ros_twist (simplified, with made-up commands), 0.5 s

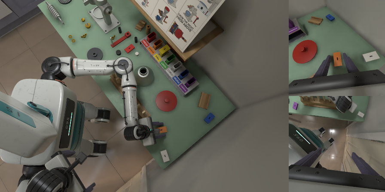R 250 -170 328, 0 0 -100, 64 -77 0, 128. L 566 12 28, 55 14 -82, 25 -97 0, 52. Camera 474 -51 1063, -1 23 -97, 100 6 0

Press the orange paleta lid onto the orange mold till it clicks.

right_twist: {linear: {x: 0.000, y: 0.000, z: 0.000}, angular: {x: 0.00, y: 0.00, z: 0.00}}
right_gripper: {position: 0.128}
left_twist: {linear: {x: 0.000, y: -0.001, z: -0.013}, angular: {x: 0.00, y: 0.00, z: 0.00}}
left_gripper: {position: 0.022}
